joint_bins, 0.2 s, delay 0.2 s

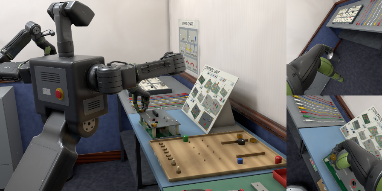R joints 94 18 -106 114 51 -87 110, 448 -17 83, 0 -1 -100, 99 -15 0, 17, tips 16 31 124, 24 61 125, 6 64 125, -10 43 56, -22 42 51. L joints 107 104 -64 117 86 -98 30, 300 502 322, 0 0 -100, -94 -35 1, 96, tips 15 12 123, 21 -106 124, 4 -106 125, -13 -107 122, -28 -104 102. Torso joints 361. Base. Camera -821 -1066 579, 75 61 -25, 62 -78 -5

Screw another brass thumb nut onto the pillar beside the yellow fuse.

137 106 118 96 169 114 185 5 127 126 129 128 130 128 128 129 128 128 128 128 128 128 128 128 129 127 129 128 129 128 255 128 128 128 128 128 128 128 128 128 128 128 128 128 128 128 129 128 128 128
